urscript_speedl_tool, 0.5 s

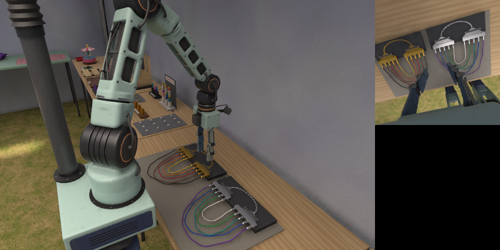R 62 577 860, -1 100 -1, 46 0 -89, 60. Base. Camera 791, -1 47 88, 100 1 0

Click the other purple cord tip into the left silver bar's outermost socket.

halt
